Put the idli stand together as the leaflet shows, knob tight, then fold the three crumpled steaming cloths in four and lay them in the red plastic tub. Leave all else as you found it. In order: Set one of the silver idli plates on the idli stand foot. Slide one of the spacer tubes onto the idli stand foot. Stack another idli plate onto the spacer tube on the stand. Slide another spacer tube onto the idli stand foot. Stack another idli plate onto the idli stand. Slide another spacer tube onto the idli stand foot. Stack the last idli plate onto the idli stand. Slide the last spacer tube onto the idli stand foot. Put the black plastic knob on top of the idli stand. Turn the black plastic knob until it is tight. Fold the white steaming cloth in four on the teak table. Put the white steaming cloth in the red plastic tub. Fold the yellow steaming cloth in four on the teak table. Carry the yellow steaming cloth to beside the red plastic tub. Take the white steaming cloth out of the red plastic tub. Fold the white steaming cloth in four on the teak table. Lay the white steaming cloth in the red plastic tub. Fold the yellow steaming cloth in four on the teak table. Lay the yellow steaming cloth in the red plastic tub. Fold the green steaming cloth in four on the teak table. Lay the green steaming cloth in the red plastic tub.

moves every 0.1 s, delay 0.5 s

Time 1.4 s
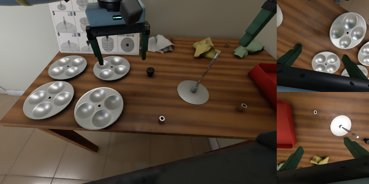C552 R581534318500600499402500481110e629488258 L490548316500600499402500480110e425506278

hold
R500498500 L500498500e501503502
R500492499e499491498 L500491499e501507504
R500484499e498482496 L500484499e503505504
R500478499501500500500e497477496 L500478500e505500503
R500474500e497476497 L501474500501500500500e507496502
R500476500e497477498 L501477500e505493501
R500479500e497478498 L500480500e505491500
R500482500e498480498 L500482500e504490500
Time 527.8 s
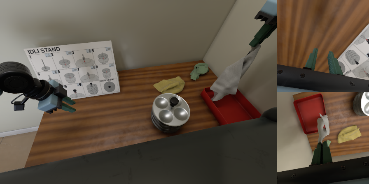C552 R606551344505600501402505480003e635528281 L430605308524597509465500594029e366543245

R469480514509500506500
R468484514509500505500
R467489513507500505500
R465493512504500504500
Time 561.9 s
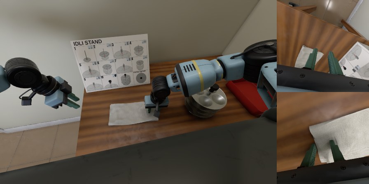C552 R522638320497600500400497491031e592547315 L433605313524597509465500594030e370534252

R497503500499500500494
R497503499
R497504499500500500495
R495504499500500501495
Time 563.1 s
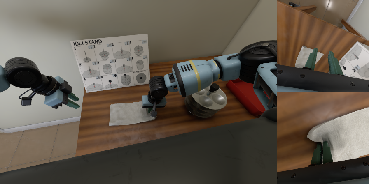C552 R518638320495600499401495491004e590548316 L433605313524597509465500594030e369534252

R498494499
R497489499501500499500
R497484499501499498500
R497482500500499498500
R497483500
R496482500500500498500
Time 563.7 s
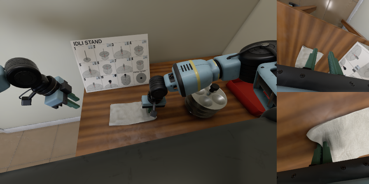C552 R517636319495600499401495491003e590547315 L433605313524597509465500594030e370534252

R496483499
R497488499500500499500
R499492500500500499500e497492501
hold
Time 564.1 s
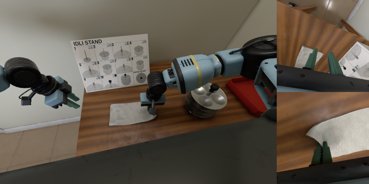C552 R516629319497600500401497490003e589543316 L433605313524597509465500594030e370534252

hold
R500500500
hold
R499499500
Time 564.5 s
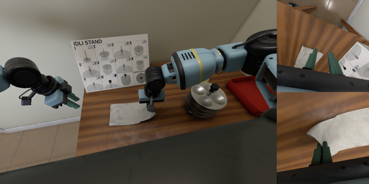C552 R515623319499600500401499490003e588540317 L433605313524597509465500594030e370534252

R495496500500500499500 L499500500
R490491500500500497500 L498500500
R485488500500500496500 L497500499
R482487499500501495500 L497500499
R480489499501501494500 L497500499
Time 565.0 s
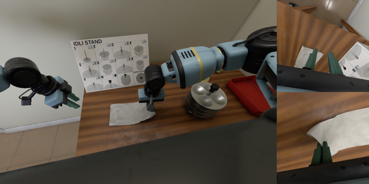C552 R515623319499600500401500490003e587539317 L433605313524597509465500594030e370534252

R478491498501500495500 L497500500
R477495498501500495500 L497501499
R476499498501500495500 L497501499
R475502498500500495500e464500500 L497500499
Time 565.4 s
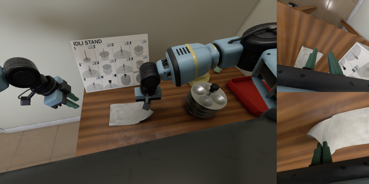C552 R510619319504600500401504490003e579537318 L432605313524597509465500594030e369534251

R475502498500500495500 L496500500
R476502498501500495500 L496500499
R477503498501500495500 L497500499
R477507498501500495500 L498500499
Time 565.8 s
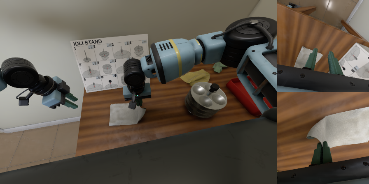C552 R500615318512599502401513491003e565536320 L431605312524597509465500594030e369535250

R478511499500500496500 L497500500
R479515498500500496500 L497500500
R480517498500500496500 L497500499
R482518499500500496500 L496500499
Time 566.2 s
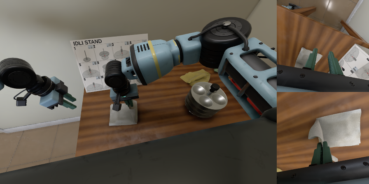C552 R489616317520598502403520491003e550537318 L429605312524597509465500594030e368535248

R484518500501500497500e475512488 L496500499
R487519499501499498500e479511489 L496500499
R490517500501499499500 L497500500
R493514500501500499500 L498501500
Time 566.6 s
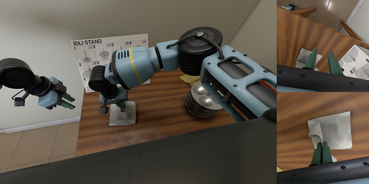C552 R479621316527596502404527491003e536543314 L428605312524597509465500594030e367535248

R495510500 L498500500
R497505500
R499502500500500500500
hold
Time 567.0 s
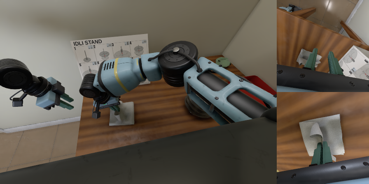C552 R473630316531595503406532491003e527549310 L426605311524597509465500594030e367535247

R500500500 L500500500
R499500500500500500508
R498500500
R496500499500500500511
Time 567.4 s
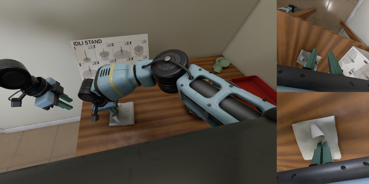C552 R471633316532595503406532491003e525551308 L425605311524597509465500594030e367535246

R495500499
R494499499500499500505
R493499499500499501500
R492499499499500502500
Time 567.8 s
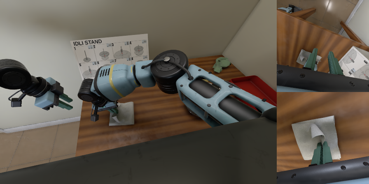C552 R471633316532595503406533491011e524551308 L425605311524597509465500594030e367535246

R491499499499501503500
R490498498500500504500
R490498498500500504500
R491498499499500504500
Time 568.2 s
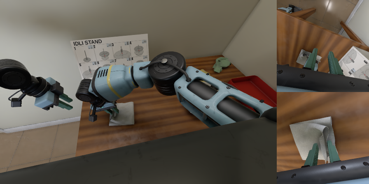C552 R468633315532595503406532490026e522552306 L425605311524597509465500594030e367535246

R491497498499500504500
R491497499500500503500
R492496499500500503500
R494495499500500504504
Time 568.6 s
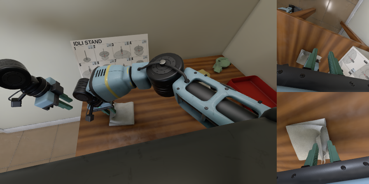C552 R464632314527596502404528490026e521552306 L425605311524597509465500594030e367535246

R497493500500500504500
R498492500499500504504
R499491501499500504500e507491505
R499490500500500504504
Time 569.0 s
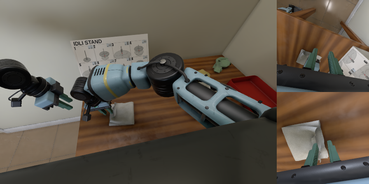C552 R460631314523597502403523490026e521552306 L425605311524597509465500594030e367535246

R499490500500500503500
R499492500500500503504
R501492500500500504500
R503492501500500504505
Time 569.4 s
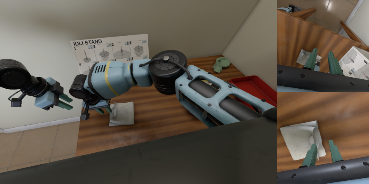C552 R459628314516599501402516490033e524549308 L425605311524597509465500594030e367535246

R505493502499500503500
R506493502499500503504
R507493501500500503500
R508494501500500503500
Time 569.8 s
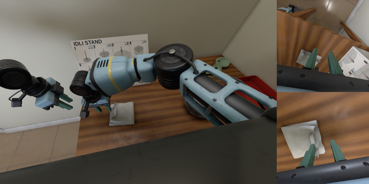C552 R459624314511599501401511490041e528546310 L425605311524597509465500594030e367535246

R505497501
hold
R500500500
hold
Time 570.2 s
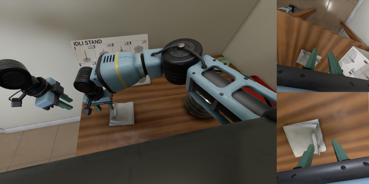C552 R461621315506600500401506490050e533544313 L425605311524597509465500594030e367535246

R501501500
R504505501
R508511501
R510518501500499499500
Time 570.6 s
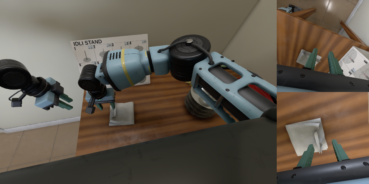C552 R463620315504600500401504490050e535544314 L425605311524597509465500594030e367535246

R509523500e502509500
R505525500501499499500
R502524500
R500519500
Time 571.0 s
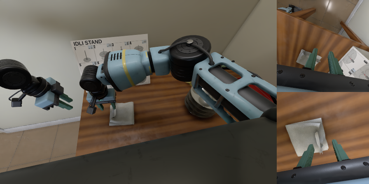C552 R464622315504600500401504490050e537545314 L425605311524597509465500594030e367535246

R499512500
R499506500
hold
hold
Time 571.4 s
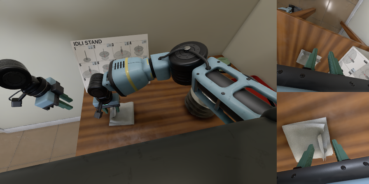C552 R467633315505600501401505489050e537550314 L425605311524597509465500594030e367535246

hold
R500500500
R500502500
R501504500
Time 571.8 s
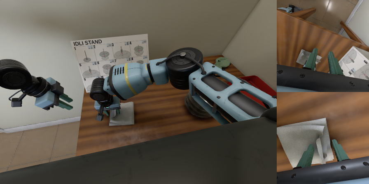C552 R467636315505600501401505489050e536552313 L425605311524597509465500594030e367535246

R501505500
R500504500
R500504500
R500505500
hold
R501504500500500499494
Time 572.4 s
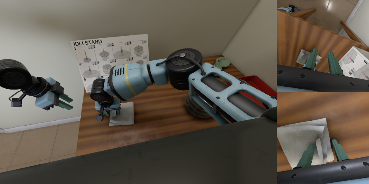C552 R467637315505600501401505489050e536553313 L425605311524597509465500594030e367535246

R502504500
R503504500500500499488
R504504500
R505503500500500498481
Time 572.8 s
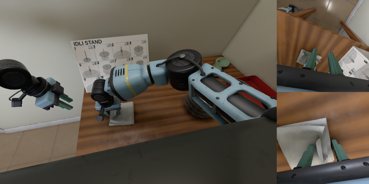C552 R467638316505600501401505489049e536553313 L425605312524597509465500594030e367535247

R506503500
R505503500500500498490
R505504500
R504504500500500499492
R505504500
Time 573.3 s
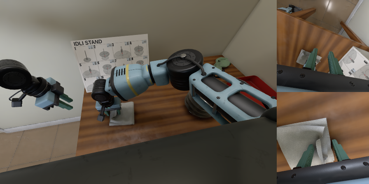C552 R467638316504600501401505489040e537553313 L425605312524597509465500594030e367535247

R504504500500500499493
R505504500
R506504500500500498494
R507504501500500498494
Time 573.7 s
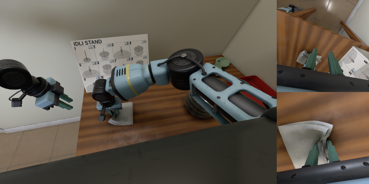C552 R469638316507600501401507489018e537553314 L425605312524597509465500594030e367535246

R506504501
hold
hold
hold
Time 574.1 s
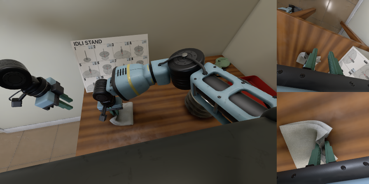C552 R470637316507600501401507489008e538553314 L425605312524597509465500594030e367535247

R502498500500500500500
R503495500
R503489501500500501500
R503484500499500502500
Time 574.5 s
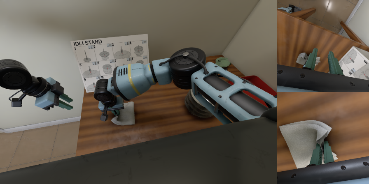C552 R471638316509600501401509489008e539553314 L425605312524597509465500594030e367535246

R503483500
R503483500500500501500
R502483500500500502500
R502483501
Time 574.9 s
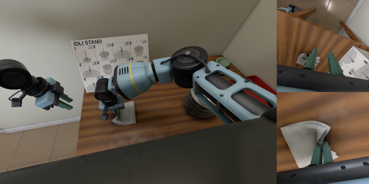C552 R473635316508600501401508489005e540551315 L425605311524597509465500594030e367535246

R502487500499500501500
R502492500
R501497500
R500499500
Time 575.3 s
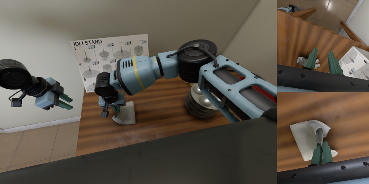C552 R474627316505600501401505489005e544547317 L425605311524597509465500594030e367535246

hold
hold
hold
R505496500500500501500e506494502
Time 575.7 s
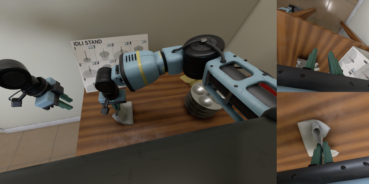C552 R474623316504600500401504489005e546545317 L425605311524597509465500594030e367535246

R510491501
R514487502500500502500
R516485501500500502500
R518483501500500502500
R518481502500500502500
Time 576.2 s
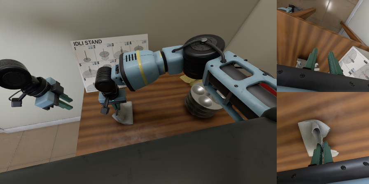C552 R475622316504600500401504489005e547544318 L425605311524597509465500594030e367535246

R518481503
R517481503
R517480503e519485499
R517479504e518486499
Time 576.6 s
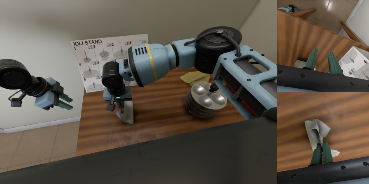C552 R482616317501600501401501489005e556539319 L425605311524597509465500594030e367535246

R516479505500500500500e518487498
R514480504e517488498
R512476505501500501500e515485497
R512478505502500500500
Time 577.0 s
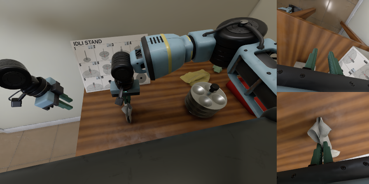C552 R490607318500600501401500489005e566534320 L425605311524597509465500594030e367535246

R510478506503500500500
R509482504502500500500
R506486503
R504490502501500500500
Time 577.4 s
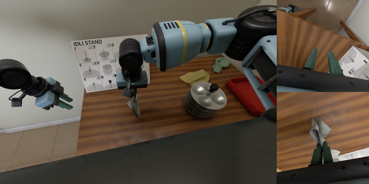C552 R496598320499600501401499488005e573528319 L425605311524597509465500594030e367535246

R502494501
hold
hold
hold
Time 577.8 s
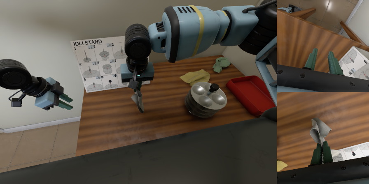C552 R500589323499600504401499488005e578524317 L425605311524597509465500594030e367535246

hold
hold
hold
hold
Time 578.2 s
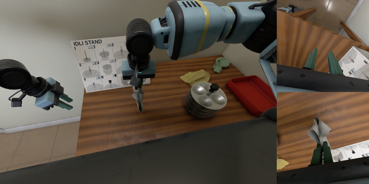C552 R501588323499600505401499488005e579523317 L425605311524597509465500594030e367535246

hold
hold
hold
hold
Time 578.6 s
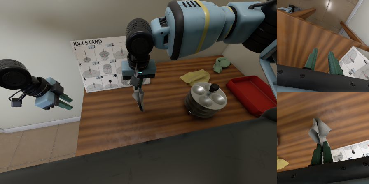C552 R501588323499600505401499488005e579523317 L425605311524597509465500594030e367535246

hold
hold
hold
hold
